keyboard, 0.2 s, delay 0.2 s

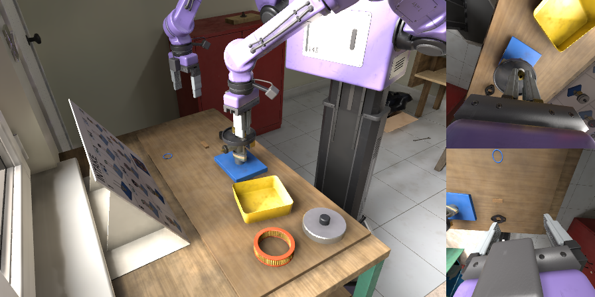R -146 414 1001, 0 100 0, -70 0 72, 94. L 28 454 774, 0 100 0, -66 0 -75, 14. Base. Camera 606, -3 55 83, 100 6 0

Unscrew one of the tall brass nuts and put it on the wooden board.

L> d3 r19 s1 e3 x14
